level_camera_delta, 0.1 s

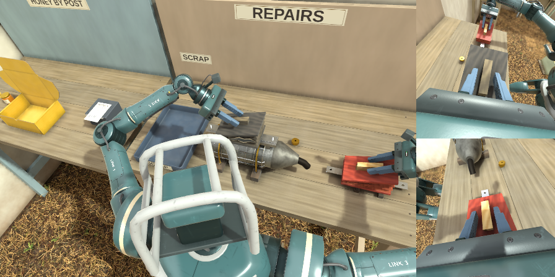R 425 830 532, -72 64 28, 36 -1 93, 36. L 3 691 667, 77 56 -30, -36 0 -93, 36. Base. Camera 921, -10 76 65, 99 13 0

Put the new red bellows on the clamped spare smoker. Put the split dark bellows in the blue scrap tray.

R497507501500500500500 L503507499500500500500 B500500500
